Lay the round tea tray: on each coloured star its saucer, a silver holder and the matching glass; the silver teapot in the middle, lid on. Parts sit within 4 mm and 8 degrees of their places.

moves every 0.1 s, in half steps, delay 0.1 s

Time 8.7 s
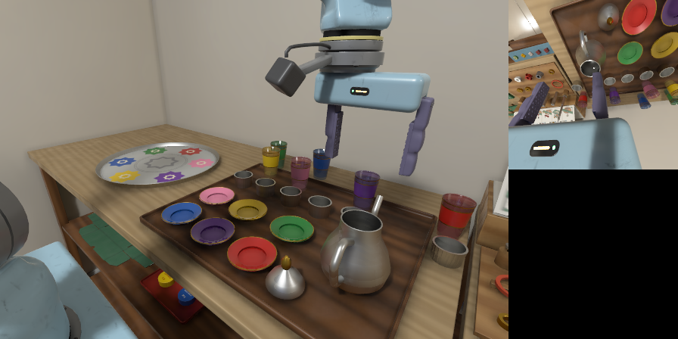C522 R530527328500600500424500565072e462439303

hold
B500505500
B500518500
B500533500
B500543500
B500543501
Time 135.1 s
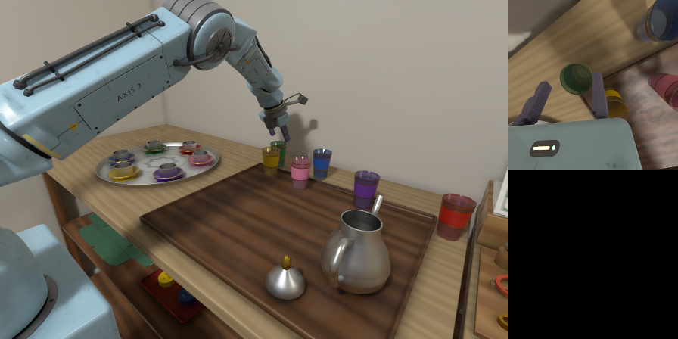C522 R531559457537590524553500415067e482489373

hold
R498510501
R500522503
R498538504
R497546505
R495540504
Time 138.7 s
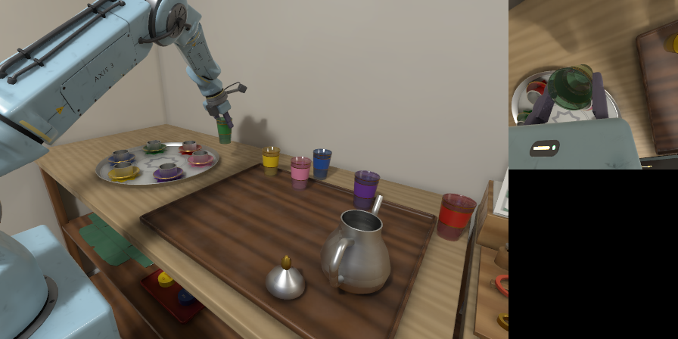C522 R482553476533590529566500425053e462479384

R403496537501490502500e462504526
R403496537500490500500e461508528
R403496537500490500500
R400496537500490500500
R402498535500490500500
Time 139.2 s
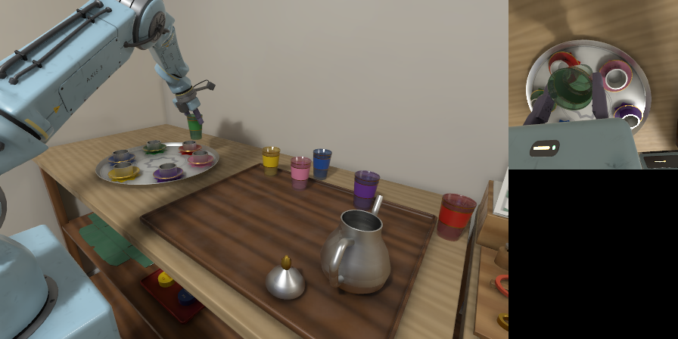C522 R455552486530590532573500432053e450480392

R402500535500490500500
R402502535500490500500
R403504537502490499500
R405508536502492499500
R408514533501492502500
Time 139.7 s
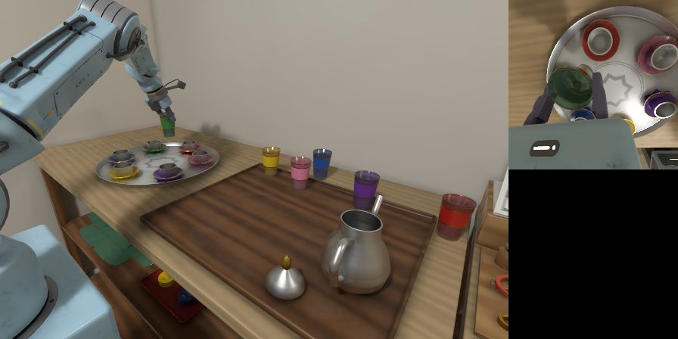C522 R428553496527590534579500439053e434486400

R419518528501492502500
R449522520500494500500
R475522511
R494514502
hold
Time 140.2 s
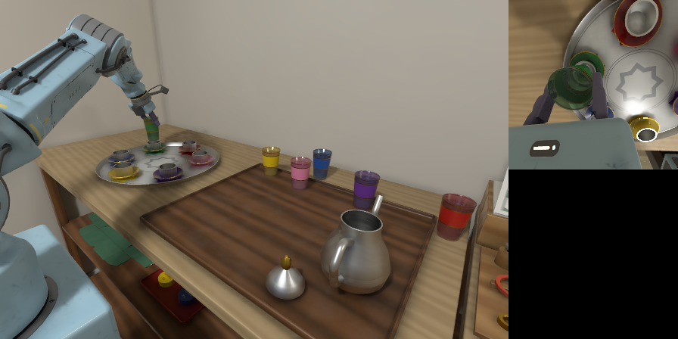C522 R413558501525590536582500442053e422494406

hold
R501498502
hold
hold
hold
R499510498
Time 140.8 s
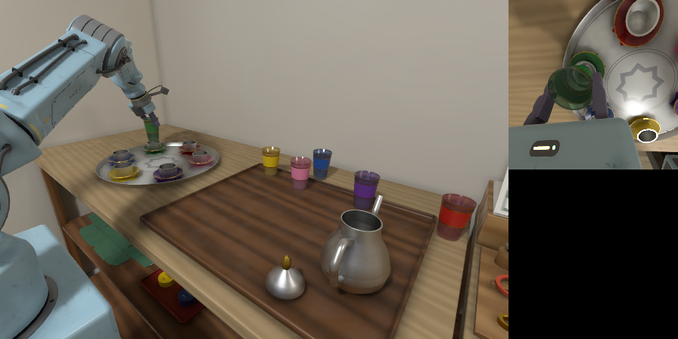C522 R413558501525590536582500442053e422494406

R497520497e510508502
R500532497
R502540499
R500536500
R500524500
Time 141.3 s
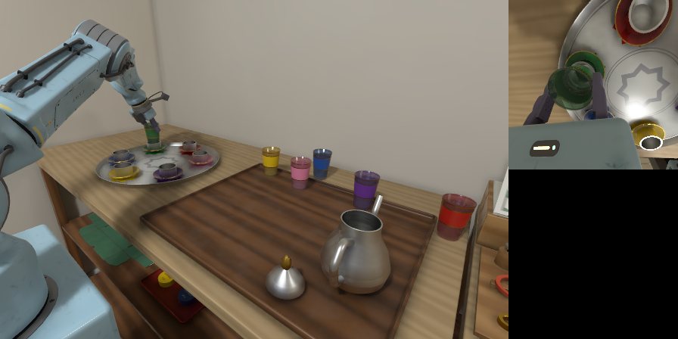C522 R413565501525590536582500442053e424497407

R500508500
hold
hold
R500502500500500500514
hold
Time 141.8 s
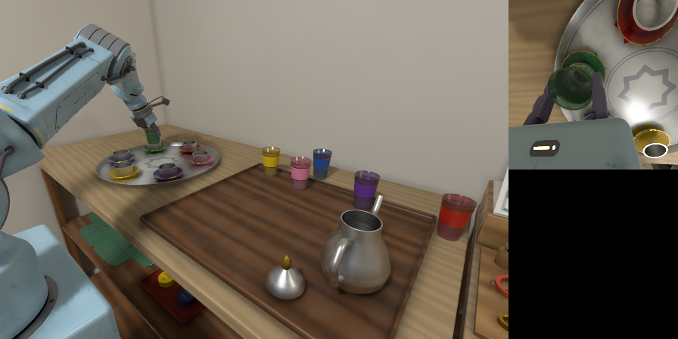C522 R413568501525590536582500442053e424498408

hold
hold
hold
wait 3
R503488497
R508472494
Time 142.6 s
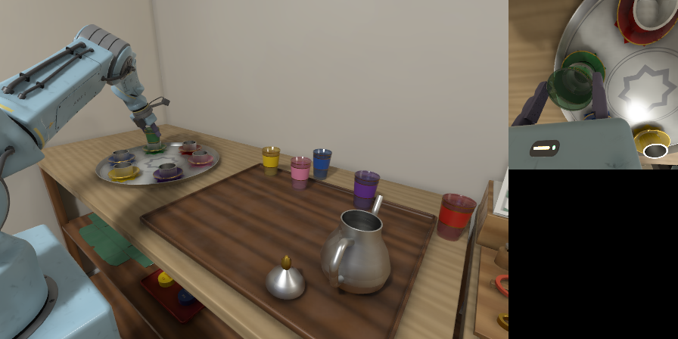C522 R413568501525590536582500442068e424498408

R506454495
R506444498
R521448490
R544460481502502499500
R569474471502504499500
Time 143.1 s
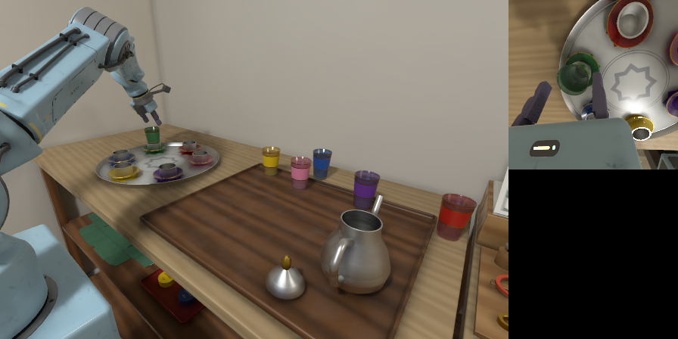C522 R417555498525590536582500442068e426491405

R589482462502506499500
R597488458502506499500
R599492456502506499500e563466460
R599494456502506499500e562472459
R599496459502506499500e555476459
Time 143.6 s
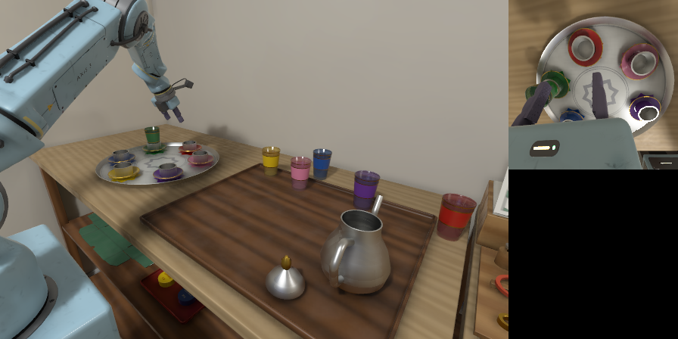C522 R442551488529589536579500438068e441480395

R596498459502506499500e550478460
R597498458503506497500e549480462
R601498455503506497500
R600498458502506499500
R600500458502506499500
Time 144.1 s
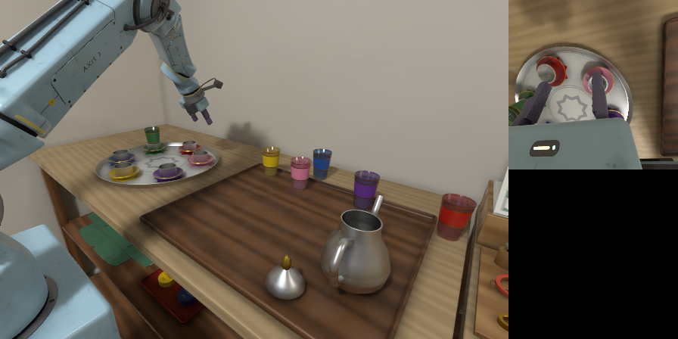C522 R472550475532587537575500433068e457473381

R597502458502506499500
R597500458502506499500
R597502458502506496500
R599502456502506496500
R599502456502506499500
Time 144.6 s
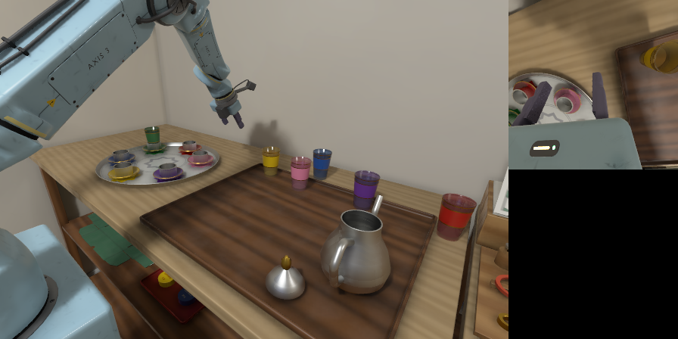C522 R497551464536586536571500430068e466472374

R600502458502506499500e550514463
R600504458503506497500
R599504456503506497500
R597504458502506499500
R599506459502504499500
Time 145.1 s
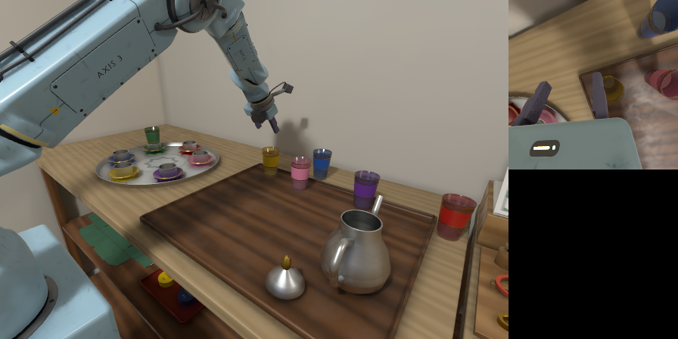C522 R525552452539585536567500426068e479475364

R597510458502504496500
R599510456502506496500
R596512459502506499500
R594516460502506499500
R584520463503506497500
